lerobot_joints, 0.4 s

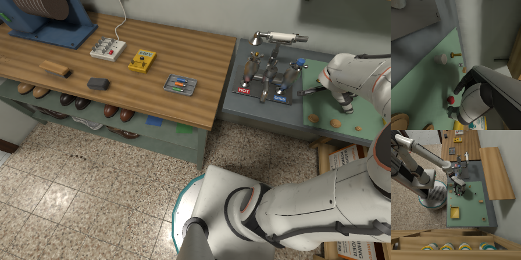R joints 12 -1 126 -89 35 33, 559 -258 892, -8 -70 -71, 99 -10 -1, 22, tips 21 36 177, 22 97 178, 9 62 106, -14 57 94, -31 55 85. Torso joints 352. Base. Head 20 63. Camera 0 178 1398, 43 16 -89, 34 -94 0
{"j1.pos": 11.7, "j2.pos": -0.9, "j3.pos": 125.9, "j4.pos": -88.9, "j5.pos": 35.4, "j6.pos": 33.4, "grip.pos": 16, "thumb_x.pos": 20.7, "thumb_y.pos": 35.9, "thumb_z.pos": 176.8, "index_x.pos": 21.5, "index_y.pos": 97.3, "index_z.pos": 178.2, "middle_x.pos": 9.2, "middle_y.pos": 61.9, "middle_z.pos": 105.7, "ring_x.pos": -14.5, "ring_y.pos": 56.8, "ring_z.pos": 94.2, "little_x.pos": -30.7, "little_y.pos": 55.2, "little_z.pos": 85.0, "t1.pos": 351.7, "forward.pos": 0.0, "left.pos": 0.0, "turn_left.pos": 0.0, "pan.pos": 20.1, "tilt.pos": 62.9}

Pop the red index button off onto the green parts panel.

{"j1.pos": 11.5, "j2.pos": 0.0, "j3.pos": 125.5, "j4.pos": -89.3, "j5.pos": 35.7, "j6.pos": 34.5, "grip.pos": 16, "thumb_x.pos": 20.8, "thumb_y.pos": 35.8, "thumb_z.pos": 176.8, "index_x.pos": 21.3, "index_y.pos": 97.0, "index_z.pos": 178.1, "middle_x.pos": 9.2, "middle_y.pos": 62.1, "middle_z.pos": 106.0, "ring_x.pos": -14.6, "ring_y.pos": 56.9, "ring_z.pos": 94.3, "little_x.pos": -30.3, "little_y.pos": 55.1, "little_z.pos": 85.0, "t1.pos": 351.7, "forward.pos": -0.1, "left.pos": 0.0, "turn_left.pos": 0.0, "pan.pos": 20.1, "tilt.pos": 62.9}
